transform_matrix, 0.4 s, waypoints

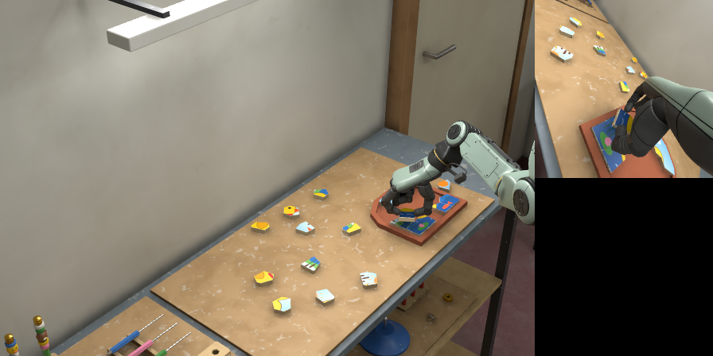R 483 -117 61, 1 0 -100, 82 58 1, 19, tips 22 29 129, 23 81 131, 8 54 76, -13 52 67. Base. Camera -359 1302 1227, 58 -61 -54, -74 -68 -2
matrix: -0.577 0.817 0.008 0.483 0.817 0.577 0.003 -0.117 -0.002 0.008 -1.000 0.061; gripper: 0.019; thumb: 0.022 0.029 0.129; index: 0.023 0.081 0.131; middle: 0.008 0.054 0.076; ring: -0.013 0.052 0.067
base: 0.000 0.000 0.000

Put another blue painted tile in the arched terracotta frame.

matrix: -0.894 0.449 0.000 0.466 0.449 0.894 0.004 -0.163 0.002 0.004 -1.000 0.059; gripper: 0.004; thumb: 0.022 0.034 0.128; index: 0.024 0.075 0.129
